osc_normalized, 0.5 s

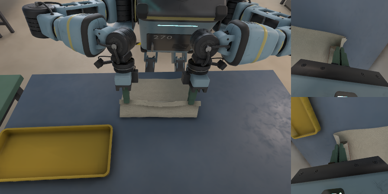R 497 -196 71, 30 2 -95, -95 -3 -30, 2. L 493 39 68, 29 1 -96, 96 3 29, 2. Base. Camera 840 -121 557, -59 -1 -81, -3 100 1

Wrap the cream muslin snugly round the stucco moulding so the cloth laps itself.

[-0.147, -0.007, -0.225, 0.002, -0.328, -0.003, 0.67, -0.144, -0.005, -0.187, 0.016, -0.333, 0.001, 0.67, 0.000, 0.000, 0.000]
